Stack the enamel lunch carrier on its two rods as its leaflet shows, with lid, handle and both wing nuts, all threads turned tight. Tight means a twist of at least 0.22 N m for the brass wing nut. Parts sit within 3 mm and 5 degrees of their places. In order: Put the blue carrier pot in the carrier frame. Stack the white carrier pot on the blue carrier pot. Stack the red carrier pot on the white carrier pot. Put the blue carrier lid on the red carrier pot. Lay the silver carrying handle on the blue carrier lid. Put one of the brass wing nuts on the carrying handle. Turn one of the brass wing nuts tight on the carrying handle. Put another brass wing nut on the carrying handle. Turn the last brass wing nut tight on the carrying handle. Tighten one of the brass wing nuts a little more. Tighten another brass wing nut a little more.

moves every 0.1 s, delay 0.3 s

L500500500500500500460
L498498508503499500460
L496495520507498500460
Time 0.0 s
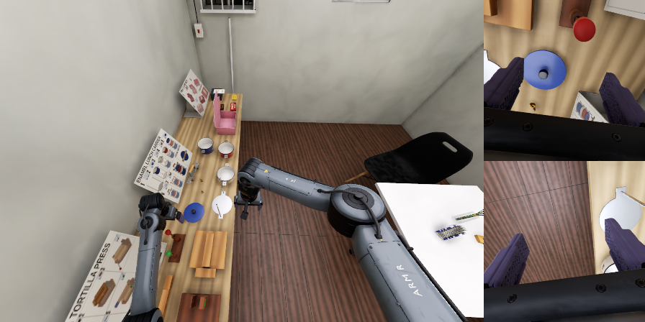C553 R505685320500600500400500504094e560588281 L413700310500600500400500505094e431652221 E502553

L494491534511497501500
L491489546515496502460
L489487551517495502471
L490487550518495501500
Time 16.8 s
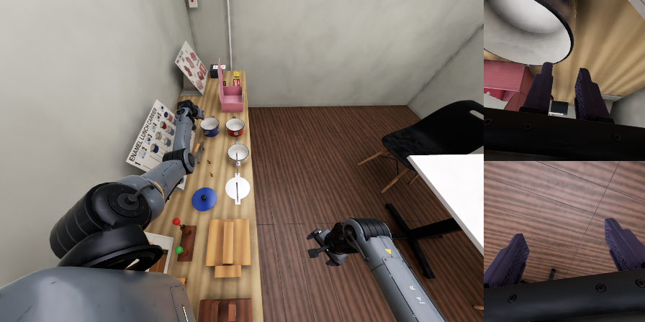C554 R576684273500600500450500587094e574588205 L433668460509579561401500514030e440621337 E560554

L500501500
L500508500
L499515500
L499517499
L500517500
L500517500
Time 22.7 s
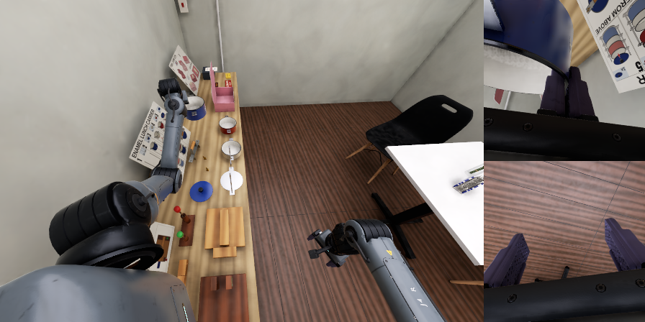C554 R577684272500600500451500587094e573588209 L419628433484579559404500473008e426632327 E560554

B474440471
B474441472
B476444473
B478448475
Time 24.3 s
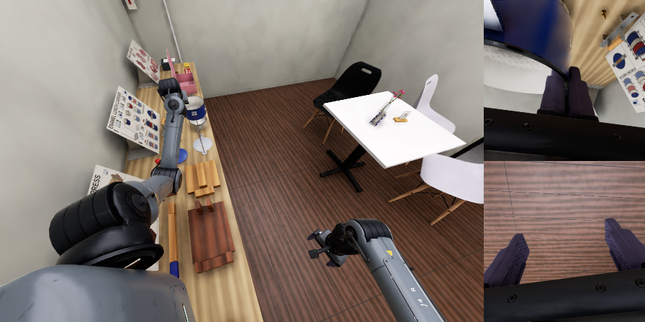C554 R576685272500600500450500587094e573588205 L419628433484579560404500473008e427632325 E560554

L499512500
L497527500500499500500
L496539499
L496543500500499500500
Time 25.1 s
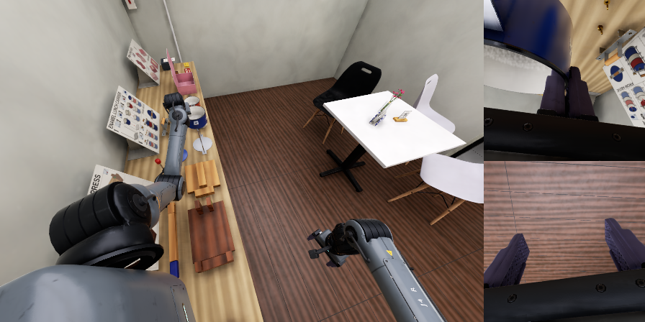C554 R577685272500600500451500587094e573588205 L417646433482579559404500472008e430637320 E560554

hold
hold
hold
L500499501
hold
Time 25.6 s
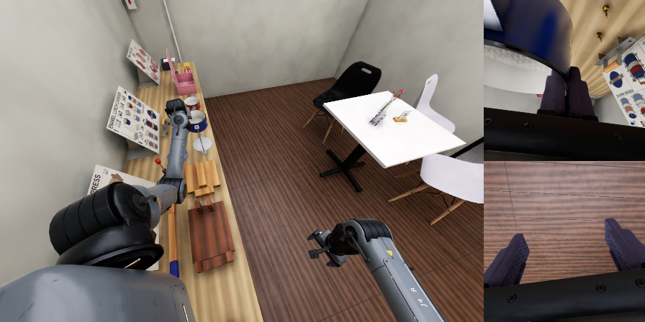C554 R577685272500600500450500587094e573588205 L417650433482579559404500472008e432639317 E560554

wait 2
L500500500
L500502500500499500500
L500504500
L500505500
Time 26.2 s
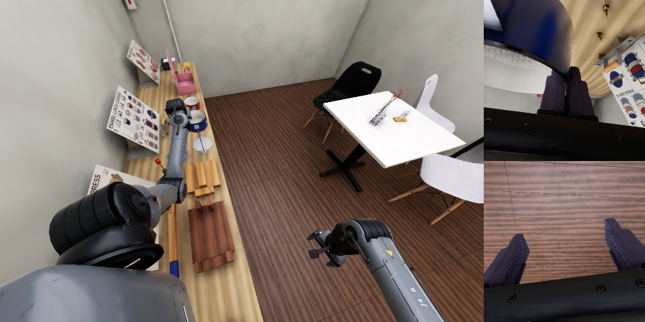C554 R577685272500600500450500587094e573588205 L417650433482579559404500472008e432639318 E560554

L500505500
L500504500
L500503500
hold
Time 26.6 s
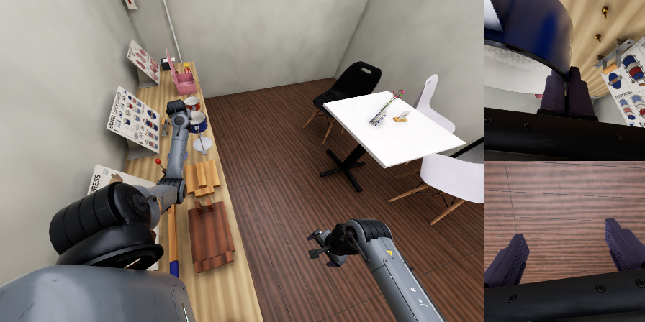C554 R577685272500600500450500587094e573588205 L417652433482579559404499471008e431639317 E560554

hold
hold
L501511501
L501524501
L500531499
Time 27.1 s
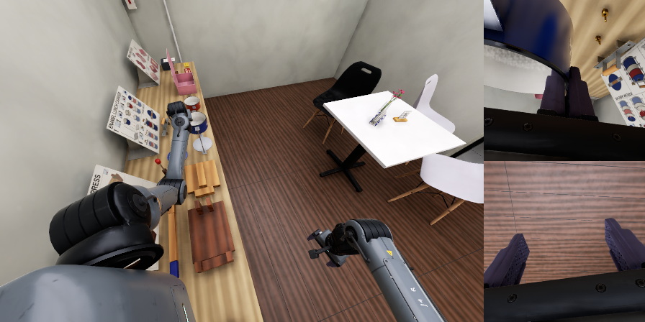C554 R577685272500600500450500587094e573588205 L417653433482579559404499471008e432639317 E560554

L500535499
L499536500
L499532501
L500533500
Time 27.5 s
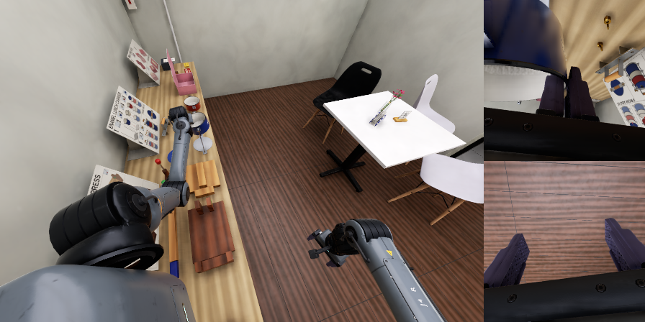C554 R577685272500600500450500587094e573588205 L417662433483579559404501472009e435641314 E560554

L500532499
L500529499
L500525500
L500518500
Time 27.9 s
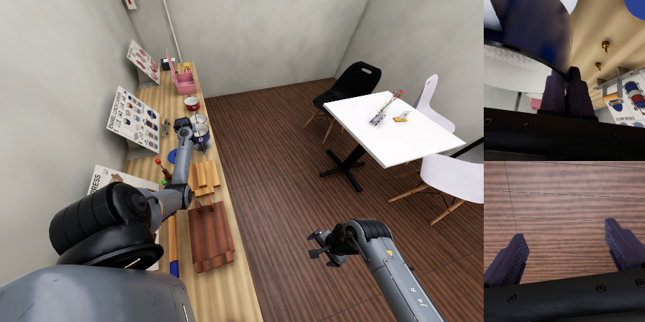C554 R577685272500600500450500587094e573588205 L417677434482579559404499471008e437642312 E560554

L500511500500500500516
L500505500
hold
hold
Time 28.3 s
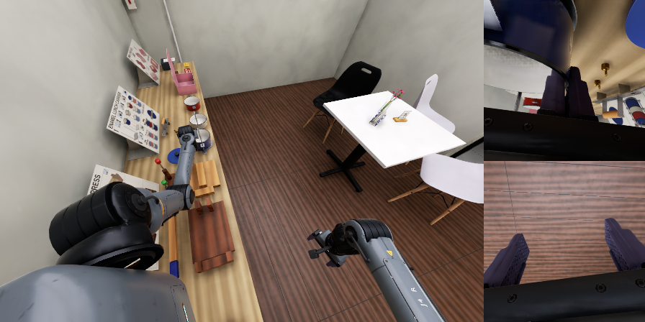C554 R577685272500600500450500587094e573588205 L417689433482579559404499471008e438643312 E560554

hold
hold
hold
hold
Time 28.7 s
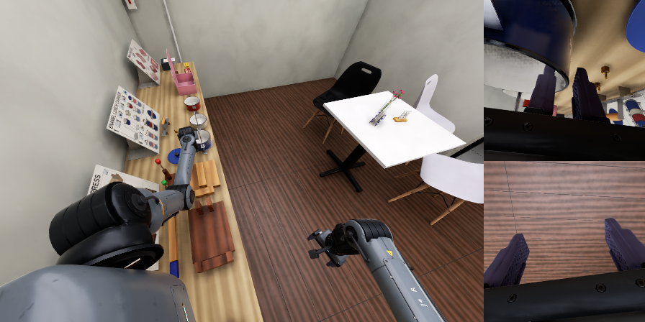C554 R577685272500600500451500587094e573588205 L417690433481579559404499471024e438643312 E560554

hold
hold
L499501500
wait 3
L500485500500500500506
L501468500499500500500
L501454500495501498500
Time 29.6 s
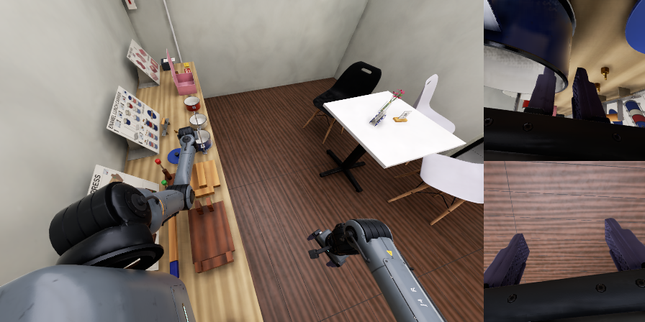C554 R576685272500600500450500587094e573588205 L417690433482579559404499471024e438643312 E560554

L501449500491502497500
L503453503491501497500
L505465504492501497500
L504481502494501498500
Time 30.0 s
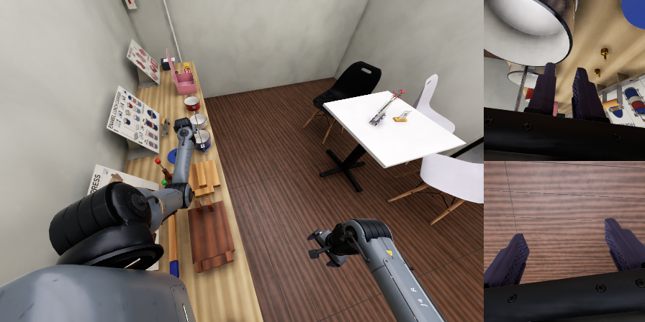C554 R577685272500600500451500587094e573588205 L417672433484583554404500472030e436640316 E560554

hold
hold
hold
B500501500
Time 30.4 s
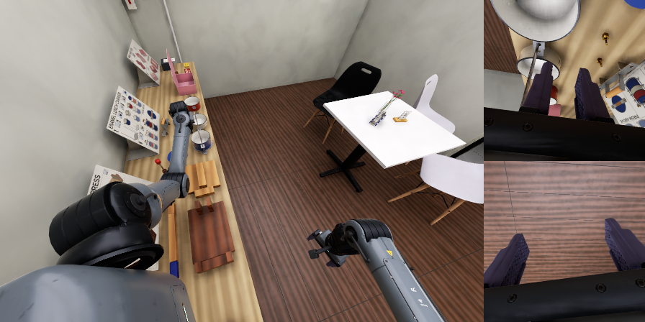C554 R577685272500600500450500587094e573588205 L419662434487587547404500473030e434636321 E560554

B502508500
B505520501
B508534502
B511545502
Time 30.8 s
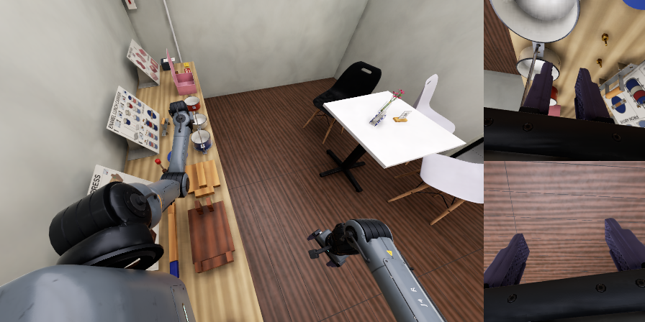C554 R577685272500600500450500587094e573588205 L419663434487588546404500473030e434636322 E560554

B513553502
B514557502
B514557503
B513553503
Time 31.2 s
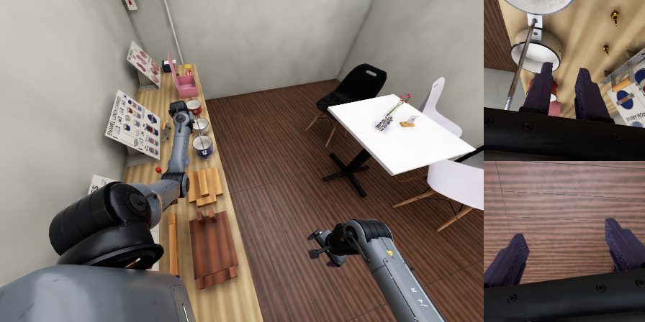C554 R576685272500600500450500587094e573588205 L418663434487587547404500473030e434636322 E560554

B512546502
B509536501
B506524501
B502510501
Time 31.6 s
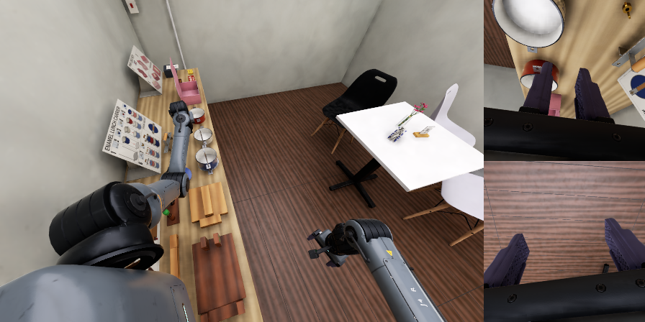C554 R576685273500600500450500587094e573588205 L418662434487587547404500473030e434636322 E560554

hold
hold
hold
hold
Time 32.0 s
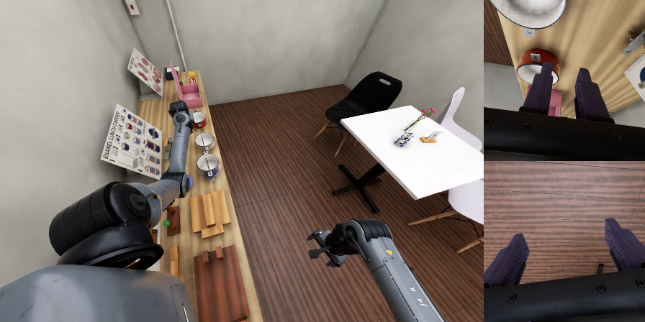C554 R576685272500600500450500587094e573588205 L418662434487588547404500473030e434636322 E560554

hold
hold
hold
hold
